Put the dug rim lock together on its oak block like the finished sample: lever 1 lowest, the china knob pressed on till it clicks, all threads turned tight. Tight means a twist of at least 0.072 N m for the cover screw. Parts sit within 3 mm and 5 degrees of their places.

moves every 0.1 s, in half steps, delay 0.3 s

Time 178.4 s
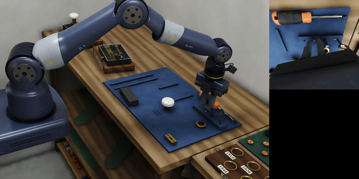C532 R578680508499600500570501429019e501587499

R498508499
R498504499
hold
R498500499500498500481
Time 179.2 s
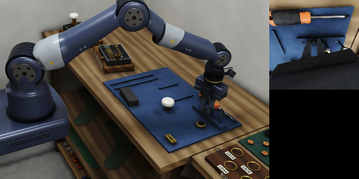C532 R578684508499600500570501429014e503589499

hold
R498488499
R498476499
R493454502501496498500
R485434511501488498500
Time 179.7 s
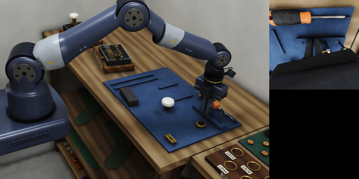C532 R578684508499600500571501429008e503589499

R464434528500470500500
R442450547499452502500
R421472564500432500500
R406488577500418500500
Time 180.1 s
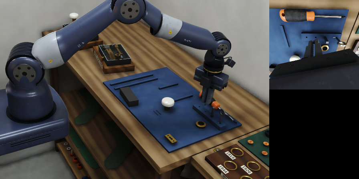C532 R576673510500600500576500435008e499583499

R398496583500412500500
R398498583499410502500
R397498585499408502500
R398498583502410501500
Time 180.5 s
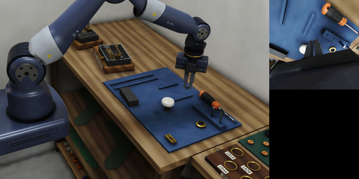C532 R558668525500600500599500483008e488570505

R398498583502410501500
R398498583500408500500
R398500581499410502500
R398500581499412502500
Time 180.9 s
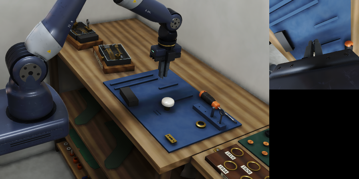C532 R536668544500600500586500551008e475562513

R398498583502410501500
R400498581502410501500
R400498581499410502500
R403500580499414502500
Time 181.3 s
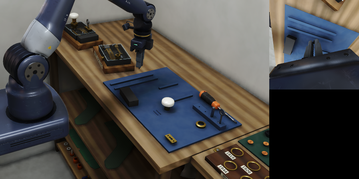C532 R513668563500600499534501594008e464558521

R416504569502426501500
R434508553502440501500
R461512531499462502500
R479514515499482502500
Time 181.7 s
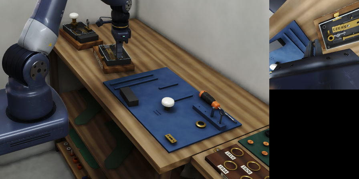C532 R492668582500600499468502595008e454557529

R493506504502494501500
R498500499
hold
hold
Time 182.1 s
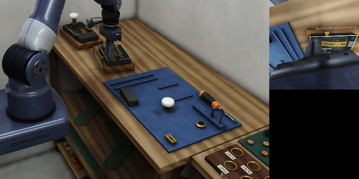C532 R484671588500600498446501584008e450558534

hold
hold
R503500495
hold
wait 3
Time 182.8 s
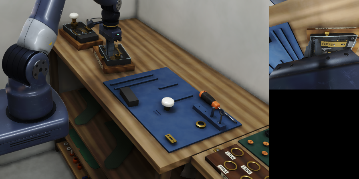C532 R485671588500600499446501584008e450558534

R499502498
R498504499
R500504500
R501504498
R501504498
R499504498
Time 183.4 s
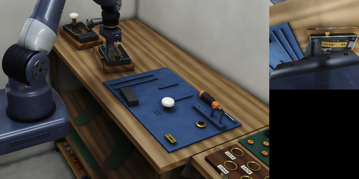C532 R485672588500600499446501584008e451559534

R499504498
R501506498
R501506498
R501506498
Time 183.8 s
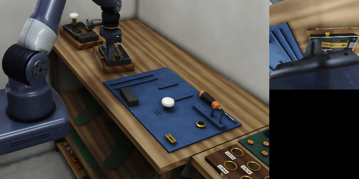C532 R485673588500600499446501584008e451559535

R499504496
hold
R499498498
hold
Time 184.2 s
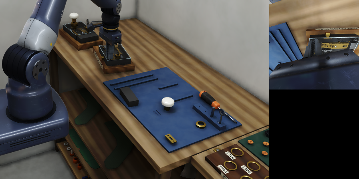C532 R485674588500600499446501584008e451560535

hold
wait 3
R499498498500528500500
R499498498500560500500
R499498498502586501500
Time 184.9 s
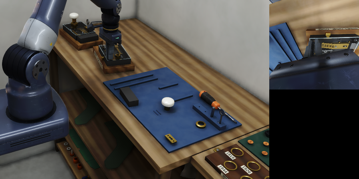C532 R485674588500600499446501584008e451560535

R499498498502604501500
R499498498500610500500
R499498498500610500500
R499498496500610500500
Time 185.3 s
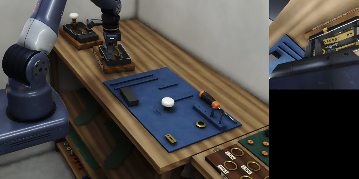C532 R485674588500600500493500600008e451560535

R499498496500612500500
R499498496500614500500
R499498496500614500500
R499498496500612500500
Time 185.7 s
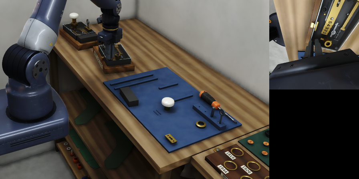C532 R485674588500600500569500572008e451560535

R499498496500612500500
R499498496500610500500
R499498496500610500500
R499498496500614500500
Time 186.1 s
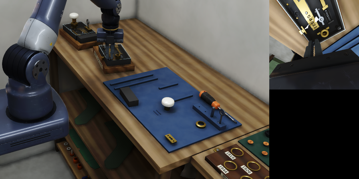C532 R485675588500600500600500494008e451560535

R499498496500612500500
R499498496500612500500
R499498496500612500500
R499498498500612500500
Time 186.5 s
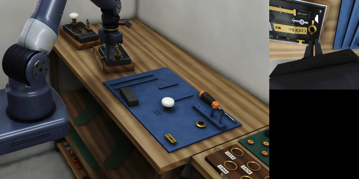C532 R485675588500600499561499421008e451560535

R499498498500610500500
R499498498500612500500
R499498496500612500500
R499498496500612500500
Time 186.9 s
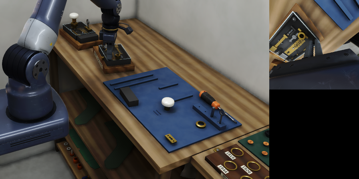C532 R485675588500600499481499402008e451560535

R499498498500612500500
R499498498500614500500
R499498498501610498500
R499498498501592498500
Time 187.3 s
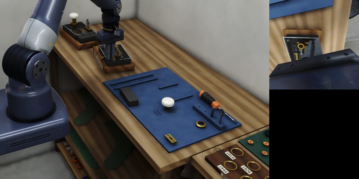C532 R485675588500600499414499449008e451560535

R499498498500568500510
R499498498500510500507
R501498498500454500500
R501498498500414500500
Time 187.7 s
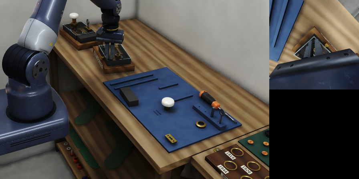C532 R485675588500600499402500522008e451560535

R501500498502392501500
R499500498502386501500
R501498496500382500500
R501498498500384500500
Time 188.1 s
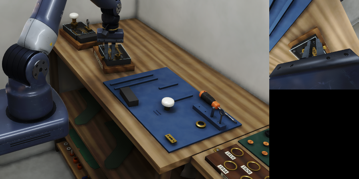C532 R485675588500600499402500482015e451560535

R501498498500382500500
R501498498500384500500
R501498498500384500500
R499500498500384500500
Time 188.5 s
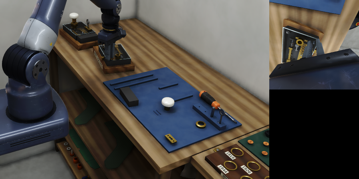C532 R485675588500600500452500412015e451560535

R499500498500384500500
R501498498500384500500
R501498498500384500500
R501498498500382500500
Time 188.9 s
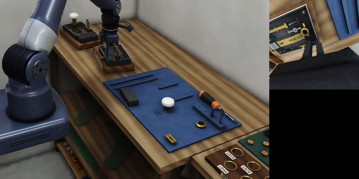C532 R485675588500600500538500408015e451560535

R499498498500384500500
R499498498500384500500
R501500498500382500500
R501500498500382500500
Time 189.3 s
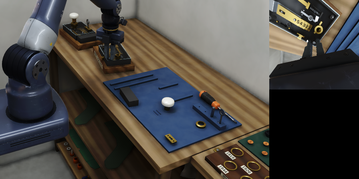C532 R485675588500600500596500471015e451560535

R501498498500382500500
R499498498500384500500
R499498498500384500500
R499500498500382500500
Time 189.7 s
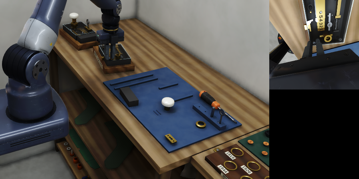C532 R485675588500600500583500556015e452560535

R501500498500382500500
R501498498500382500500
R501498498500386500500
R499498498500404500500
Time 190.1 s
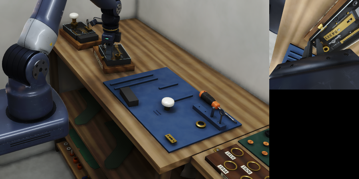C532 R485675588500600499509501600015e452560535

R499500496500426500500
R501500496500458500500
R501498498
R501498498502498501500
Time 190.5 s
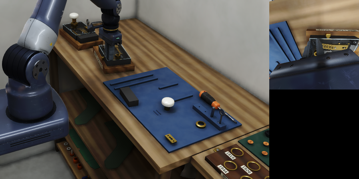C532 R485675588500600499436501577015e451560535

hold
hold
R499498498500530500485
R498498499500564500500
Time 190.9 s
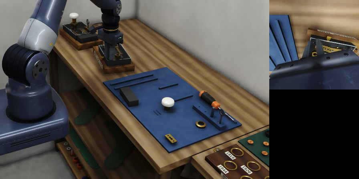C532 R485675588500600499427500568015e452560535

R500498500500590500500
R501498498500606500500
R499500496500616500500
R499500498500616500500
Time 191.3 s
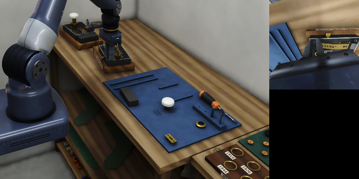C532 R485675588500600500452500588015e451560535

R499500498500616500500
R499500498500616500500
R499500498500618500500
R499500498500616500500
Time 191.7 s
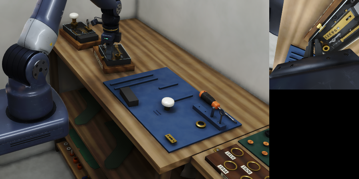C532 R485675588500600500536500593008e452560535

R499500498500618500500
R499500498500616500500
R499500498500616500500
R499500498500618500500
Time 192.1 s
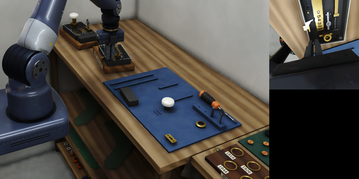C532 R485675588500600500595500531008e451560535

R499500498500616500500
R499500498502616501500
R499500498502618501500
R499500498500616500500
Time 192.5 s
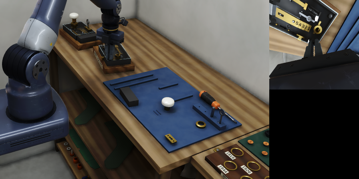C532 R485675588500600499584499445008e451560535

R499500498500616500500
R499500498500616500500
R499500498500616500500
R499500498502616501500
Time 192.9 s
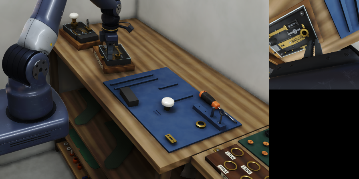C532 R485675588500600499510499401008e451560535

R499500498502616501500
R499500498500618500500
R499500498500616500500
R499500498500614500500
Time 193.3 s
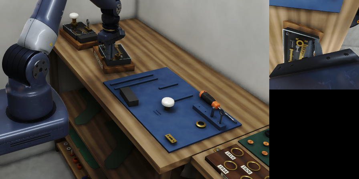C532 R485675588500600500429500429008e451560535

R499500498500598500500
R499500498500570500510
R499500498500514500507
R501498498500454500500
